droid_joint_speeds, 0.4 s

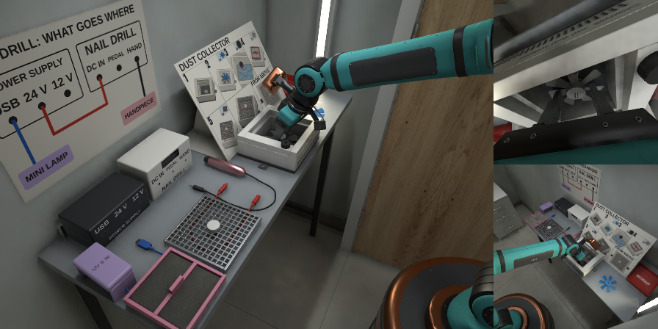R joints 24 1 113 0 43 0, 666 -273 44, 35 -16 -92, 41 91 0, 51. Camera 564 585 621, 18 -76 -63, -97 -23 -1

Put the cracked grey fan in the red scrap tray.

[0.00, 0.00, 0.00, 0.00, 0.01, 0.00, 0.97]
